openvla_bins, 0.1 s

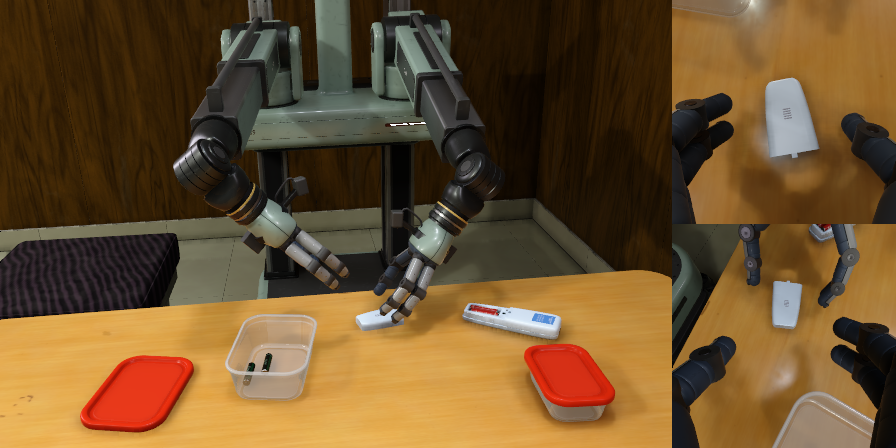R -20 67 983, 66 59 46, 43 20 -88, 73, tips 0 -46 146, 12 44 147, -12 44 147. L 83 122 1033, -59 80 13, -12 -24 96, 83, tips 0 53 145, 12 -46 146, -12 -47 146. Camera 536, -4 -93 -37

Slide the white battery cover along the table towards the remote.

133 128 129 128 127 128 149 128 128 128 128 128 128 128 128 128 143 122 122 128 139 121 158 128 128 128 128 128 128 128 128 128
